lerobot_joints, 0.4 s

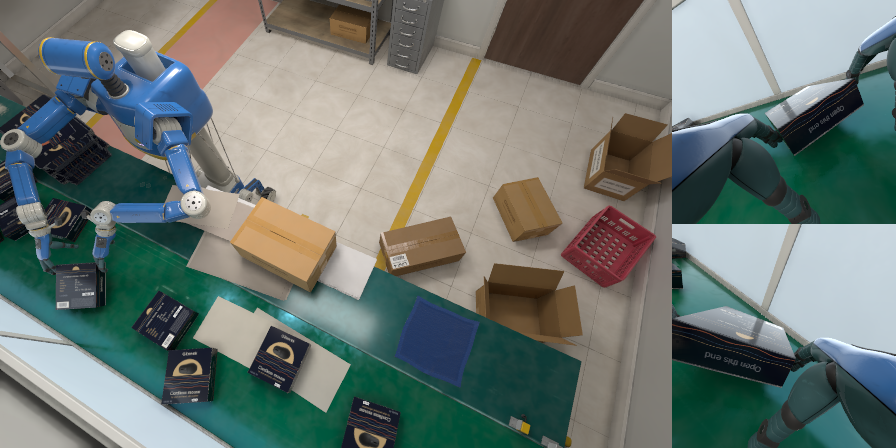R joints 80 30 -75 74 -115 50 -121, 687 68 858, -6 25 -97, 97 24 0, 96, tips 15 -12 123, 20 106 124, 4 106 125. L joints 39 60 -38 118 38 -80 87, 591 205 858, 14 -28 -95, -90 -44 0, 96, tips 15 12 123, 18 -106 124, 4 -106 125. Torso joints 511. Base. Camera 512 1301 2130, -35 -25 -90, -50 87 -5
{"right_j1.pos": 80.4, "right_j2.pos": 30.4, "right_j3.pos": -75.3, "right_j4.pos": 73.8, "right_j5.pos": -115.4, "right_j6.pos": 49.7, "right_j7.pos": -121.1, "right_grip.pos": 100, "right_thumb_x.pos": 15.1, "right_thumb_y.pos": -12.0, "right_thumb_z.pos": 123.1, "right_index_x.pos": 19.6, "right_index_y.pos": 106.2, "right_index_z.pos": 123.7, "right_middle_x.pos": 4.1, "right_middle_y.pos": 106.3, "right_middle_z.pos": 125.3, "left_j1.pos": 39.3, "left_j2.pos": 59.6, "left_j3.pos": -37.6, "left_j4.pos": 117.8, "left_j5.pos": 38.1, "left_j6.pos": -80.0, "left_j7.pos": 87.5, "left_grip.pos": 100, "left_thumb_x.pos": 15.1, "left_thumb_y.pos": 12.0, "left_thumb_z.pos": 123.1, "left_index_x.pos": 18.4, "left_index_y.pos": -105.5, "left_index_z.pos": 124.1, "left_middle_x.pos": 4.1, "left_middle_y.pos": -106.2, "left_middle_z.pos": 125.3, "t1.pos": 511.4, "forward.pos": 0.0, "left.pos": 0.0, "turn_left.pos": 0.0}

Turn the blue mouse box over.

{"right_j1.pos": 82.1, "right_j2.pos": 38.0, "right_j3.pos": -74.3, "right_j4.pos": 95.4, "right_j5.pos": -121.9, "right_j6.pos": 58.9, "right_j7.pos": -102.2, "right_grip.pos": 100, "right_thumb_x.pos": 15.0, "right_thumb_y.pos": -12.0, "right_thumb_z.pos": 123.1, "right_index_x.pos": 23.6, "right_index_y.pos": 104.1, "right_index_z.pos": 124.7, "right_middle_x.pos": 4.0, "right_middle_y.pos": 106.3, "right_middle_z.pos": 125.3, "left_j1.pos": 34.6, "left_j2.pos": 72.8, "left_j3.pos": -30.2, "left_j4.pos": 125.5, "left_j5.pos": 52.2, "left_j6.pos": -71.0, "left_j7.pos": 77.4, "left_grip.pos": 100, "left_thumb_x.pos": 15.1, "left_thumb_y.pos": 11.9, "left_thumb_z.pos": 123.1, "left_index_x.pos": 24.4, "left_index_y.pos": -106.5, "left_index_z.pos": 124.1, "left_middle_x.pos": 4.1, "left_middle_y.pos": -106.2, "left_middle_z.pos": 125.3, "t1.pos": 510.3, "forward.pos": 0.0, "left.pos": 0.1, "turn_left.pos": 0.0}
